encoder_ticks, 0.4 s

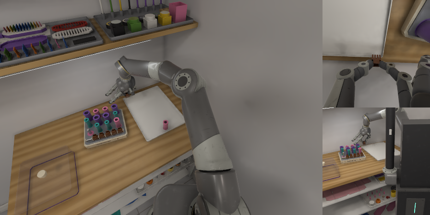R joints -6 65 52 62 -74 63 -81, 747 415 87, 28 19 -94, -52 85 2, 13, tips 0 -20 176, 30 120 161, 0 17 178, -30 120 161. Torso joints 712. Base. Camera 19 159 778, 66 2 -75, 3 -100 0
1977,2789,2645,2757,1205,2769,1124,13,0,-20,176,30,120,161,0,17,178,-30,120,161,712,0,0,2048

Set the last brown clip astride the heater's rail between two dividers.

2027,2627,2613,2974,1208,2749,1456,10,0,-18,176,30,122,159,0,15,177,-30,122,159,712,0,0,2048
